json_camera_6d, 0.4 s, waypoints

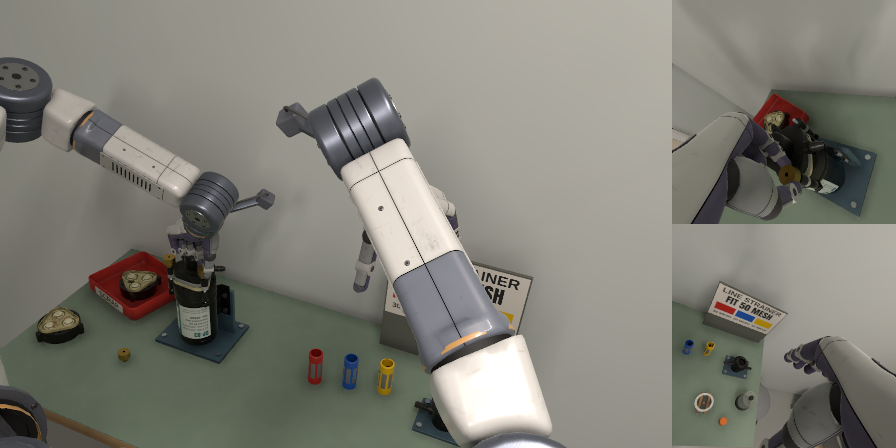R 67 42 715, -6 85 52, 67 -35 66, 96, tips 15 -12 123, 21 106 124, 4 106 125, -13 107 122, -28 104 102. L -242 79 1133, -6 85 52, 48 48 -74, 6, tips 16 -32 124, 15 -62 125, 7 -45 63, -10 -43 56, -22 -42 51. Camera 875, 6 -85 -52
{"right": {"position": [0.067, 0.042, 0.715], "rotation": [-0.743, -0.384, 0.549, 0.667, -0.352, 0.657], "gripper": 0.096, "thumb": [0.015, -0.012, 0.123], "index": [0.021, 0.106, 0.124], "middle": [0.004, 0.106, 0.125], "ring": [-0.013, 0.107, 0.122], "little": [-0.028, 0.104, 0.102]}, "left": {"position": [-0.242, 0.079, 1.133], "rotation": [0.876, -0.203, 0.438, 0.479, 0.478, -0.736], "gripper": 0.006, "thumb": [0.016, -0.032, 0.124], "index": [0.015, -0.062, 0.125], "middle": [0.007, -0.045, 0.063], "ring": [-0.010, -0.043, 0.056], "little": [-0.022, -0.042, 0.051]}}

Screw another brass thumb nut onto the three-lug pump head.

{"right": {"position": [0.067, 0.042, 0.716], "rotation": [-0.743, -0.383, 0.549, 0.667, -0.351, 0.657], "gripper": 0.096, "thumb": [0.015, -0.012, 0.123], "index": [0.021, 0.106, 0.124], "middle": [0.004, 0.106, 0.125], "ring": [-0.013, 0.107, 0.122], "little": [-0.028, 0.104, 0.102]}, "left": {"position": [-0.242, 0.080, 1.134], "rotation": [0.884, 0.282, -0.372, -0.463, 0.430, -0.775], "gripper": 0.000, "thumb": [0.017, -0.052, 0.117], "index": [0.018, -0.043, 0.118], "middle": [0.007, -0.045, 0.063], "ring": [-0.010, -0.043, 0.055], "little": [-0.021, -0.041, 0.051]}}
